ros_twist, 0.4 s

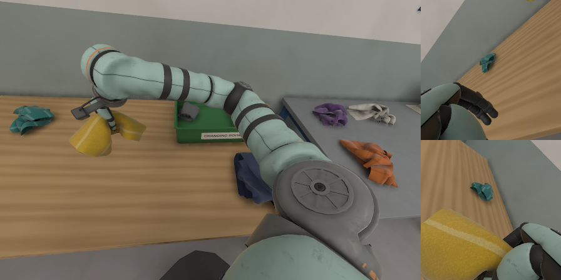R 541 -115 235, 0 1 -100, 99 14 0, 1, tips 12 28 105, 18 42 105, 4 43 106. L 423 237 165, 17 -3 -99, -97 17 -17, 34, tips 13 -16 104, 17 -62 105, 3 -63 105. Base. Head -44 40. Camera 131 -63 549, 45 -53 -72, -69 -72 10

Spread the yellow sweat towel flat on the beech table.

right_twist: {linear: {x: -0.002, y: 0.001, z: 0.000}, angular: {x: 0.00, y: 0.00, z: 0.00}}
right_gripper: {position: 0.000}
right_thumb: {thumb_x: 0.000, thumb_y: 0.000, thumb_z: 0.000}
right_index: {index_x: 0.000, index_y: 0.000, index_z: 0.000}
right_middle: {middle_x: 0.000, middle_y: 0.000, middle_z: 0.000}
left_twist: {linear: {x: 0.000, y: 0.001, z: 0.000}, angular: {x: 0.00, y: 0.00, z: 0.00}}
left_gripper: {position: 0.034}
left_thumb: {thumb_x: 0.000, thumb_y: 0.000, thumb_z: 0.000}
left_index: {index_x: 0.000, index_y: 0.000, index_z: 0.000}
left_middle: {middle_x: 0.000, middle_y: 0.000, middle_z: 0.000}
cmd_vel: {linear: {x: 0.008, y: 0.220}, angular: {z: -0.312}}
head: {pan: 0.00, tilt: 0.00}
